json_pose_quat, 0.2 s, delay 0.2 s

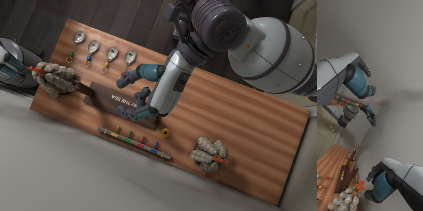R 716 -466 306, 14 29 -95, 41 86 32, 30, tips 22 33 154, 34 84 155, 9 84 155. L 695 -88 549, 33 -74 -59, -92 -40 -1, 20, tips 22 -30 154, 23 -87 155, 9 -54 93. Base. Camera 730 10 1166, -7 -3 -100, -36 93 0
{"right": {"position": [0.716, -0.466, 0.306], "rotation": [0.035, 0.218, 0.963, 0.156], "gripper": 0.030, "thumb": [0.022, 0.033, 0.154], "index": [0.034, 0.084, 0.155], "middle": [0.009, 0.084, 0.155]}, "left": {"position": [0.695, -0.088, 0.549], "rotation": [0.244, 0.744, -0.492, 0.382], "gripper": 0.020, "thumb": [0.022, -0.030, 0.154], "index": [0.023, -0.087, 0.155], "middle": [0.009, -0.054, 0.093]}, "base": [0.000, 0.000, 0.000]}

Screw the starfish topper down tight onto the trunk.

{"right": {"position": [0.703, -0.442, 0.314], "rotation": [0.003, 0.174, 0.984, 0.023], "gripper": 0.024, "thumb": [0.021, 0.035, 0.153], "index": [0.034, 0.080, 0.155], "middle": [0.009, 0.080, 0.154]}, "left": {"position": [0.696, -0.087, 0.549], "index": [0.023, -0.086, 0.155]}}
